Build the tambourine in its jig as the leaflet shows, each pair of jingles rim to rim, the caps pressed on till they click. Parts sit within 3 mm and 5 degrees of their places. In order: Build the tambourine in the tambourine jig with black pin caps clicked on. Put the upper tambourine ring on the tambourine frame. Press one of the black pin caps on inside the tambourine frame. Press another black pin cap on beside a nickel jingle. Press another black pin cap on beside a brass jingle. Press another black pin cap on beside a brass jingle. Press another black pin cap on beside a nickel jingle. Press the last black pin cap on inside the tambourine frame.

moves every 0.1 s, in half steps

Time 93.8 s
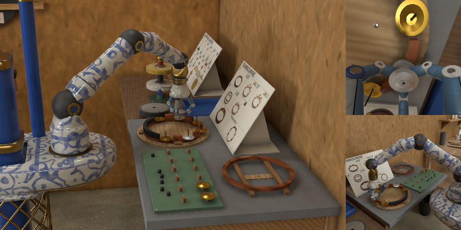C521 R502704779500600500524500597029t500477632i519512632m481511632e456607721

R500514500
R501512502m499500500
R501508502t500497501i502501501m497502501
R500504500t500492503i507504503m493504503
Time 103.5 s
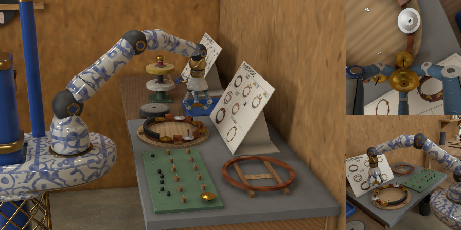C521 R521691765500600500586500552029t500477632i519511632m481511632e459607717

hold
hold
R499518498
R498536499
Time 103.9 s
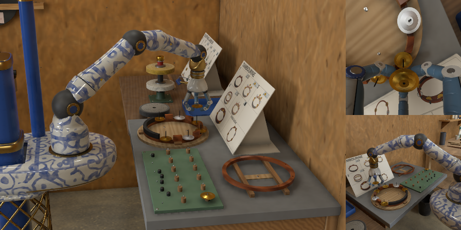C521 R521693765500600500586500552029t500477632i519511632m481511632e459607717

R498548499
R500546500
R500536500
R499526498
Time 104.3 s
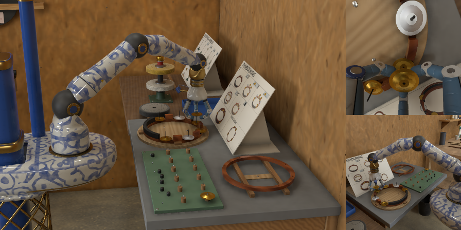C521 R521702765500600500586500552029t500477632i519511632m481511632e461610718

R499518498
R500516500
R502514501
R502514501
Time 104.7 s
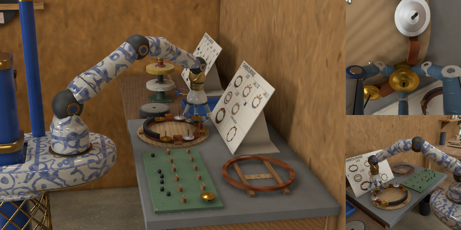C521 R521705765500600500586500552029t500477632i519511632m481511632e461612719

R502508501t500497501i503501501m497501501
R500504500t500492503i507504503m493504503
R500502500t500490503i510505503m490506503
R500502500t500491502i508505502
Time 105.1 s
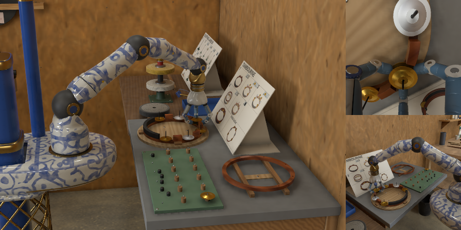C521 R521706765500600500586500552045t500469635i526515635m473515635e462613719

Ri506503501m494503501
Rt500498500i502501501m498501501
hold
hold
R500492500
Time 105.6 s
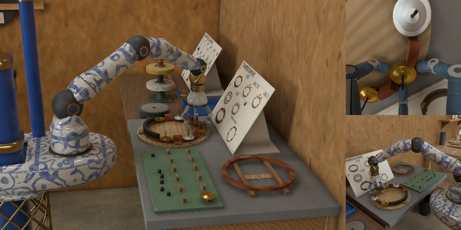C521 R521707765500600500586500552053t500466635i530517636m470517636e462613719

R500480500
R499464498
R499454496
R499450484500502500500
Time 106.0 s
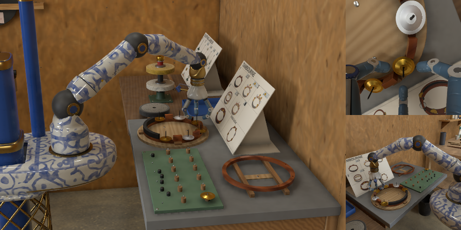C521 R521699765500600500586500552053t500466635i530517636m470517636e460610718

R500458466500504500500
R502470437500508500500
R502482411500510500500
R501488395500512500500
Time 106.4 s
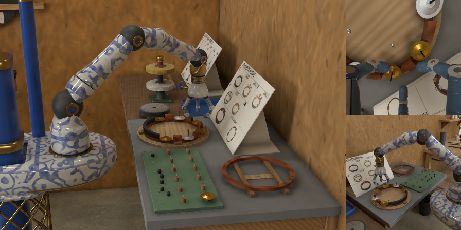C521 R521694753501600500588499547053t500466635i530517636m470517636e458602711

R500492391499512502500
R500494389499512502500
R502494389498512501500
R502494389498514501500
